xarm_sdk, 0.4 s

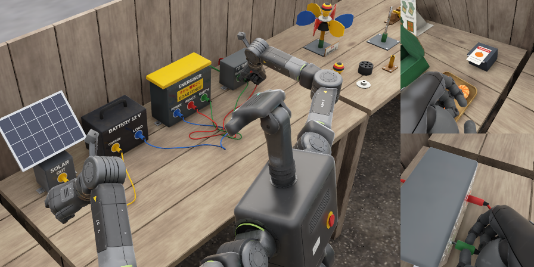R 503 -692 41, 49 17 -86, -29 -89 -34, 1, tips 19 35 106, 19 56 108, 6 44 64, -10 43 57, -22 42 52. L 467 336 288, 21 -37 -90, -76 -64 9, 12, tips 17 -28 106, 17 -66 108, 7 -43 74, -10 -40 66, -21 -40 60. Base. Camera -244 975 1236, 38 -68 -63, -87 -49 0
right.set_servo_cartesian([502.7, -691.8, 41.2, -158.1, -22.6, -26.6])
right.set_gripper_position(6)
right.move_thumb(18.9, 34.5, 106.0)
right.move_index(18.5, 56.1, 107.9)
right.move_middle(6.2, 44.4, 63.7)
right.move_ring(-9.8, 42.6, 56.9)
right.move_little(-22.1, 41.7, 51.7)
left.set_servo_cartesian([467.1, 336.2, 287.8, 174.6, -24.8, -47.7])
left.set_gripper_position(103)
left.move_thumb(17.4, -28.2, 106.5)
left.move_index(17.5, -66.2, 107.8)
left.move_middle(6.5, -43.4, 74.2)
left.move_ring(-9.8, -40.0, 65.9)
left.move_little(-21.0, -39.5, 59.5)
base.move(0.0, 0.0, 0.0)

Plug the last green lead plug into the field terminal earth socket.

right.set_servo_cartesian([512.0, -692.8, 42.6, -158.5, -21.3, -28.9])
right.set_gripper_position(0)
right.move_thumb(22.5, 60.4, 88.0)
right.move_index(24.5, 32.6, 89.8)
right.move_middle(6.2, 44.8, 62.6)
right.move_ring(-9.8, 42.9, 55.7)
right.move_little(-22.0, 41.7, 50.8)
left.set_servo_cartesian([466.7, 336.4, 287.9, 174.5, -24.8, -47.7])
left.set_gripper_position(107)
left.move_thumb(17.4, -28.1, 106.5)
left.move_index(17.3, -66.7, 107.2)
left.move_middle(6.5, -43.4, 74.3)
left.move_little(-20.8, -39.5, 59.7)
base.move(0.1, 0.0, 0.0)
